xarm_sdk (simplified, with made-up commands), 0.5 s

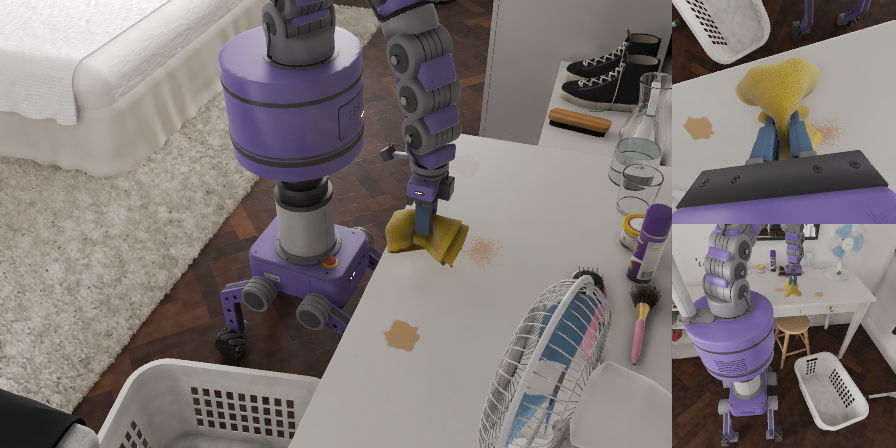R 451 -317 856, -1 0 -100, 1 100 0, 19. Base. Camera 741 -1270 1678, -35 69 -64, 91 42 -4
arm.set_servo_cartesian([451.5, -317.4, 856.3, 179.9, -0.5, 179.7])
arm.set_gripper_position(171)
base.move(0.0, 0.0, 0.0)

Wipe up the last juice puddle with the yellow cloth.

arm.set_servo_cartesian([451.0, -317.6, 856.5, 179.8, -0.5, 180.4])
arm.set_gripper_position(100)
base.move(-1.3, -79.4, 3.0)
